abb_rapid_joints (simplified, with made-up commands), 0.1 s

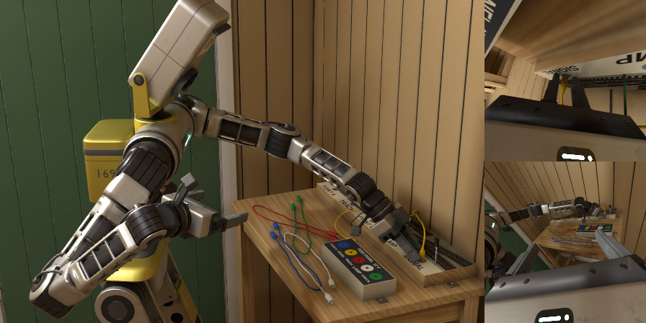R joints -40 30 77 141 -42 80 -37, 223 -280 280, 55 82 -18, 81 -57 -14, 110. L joints 74 4 -88 53 -130 42 -141, 670 -43 52, 65 -29 -70, 42 91 0, 23. Torso joints 433. Base. Camera 393 -1587 872, -9 93 -35, 100 8 -3
T_ROB_R: MoveAbsJ [-40.0,30.2,76.6,140.6,-42.1,80.2,-36.9], v10, fine, tool0;
T_ROB_R: g_MoveTo 110.0;
T_ROB_L: MoveAbsJ [74.4,4.0,-88.3,53.2,-130.2,42.1,-140.7], v10, fine, tool0;
T_ROB_L: g_MoveTo 23.1;
Set_torso [433.0];
Set_base [0.0,0.0,0.0];

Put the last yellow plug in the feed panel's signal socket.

T_ROB_L: MoveAbsJ [74.4,4.7,-88.4,54.5,-130.5,42.5,-140.0], v60, fine, tool0;
Set_base [-0.2,0.0,0.0];
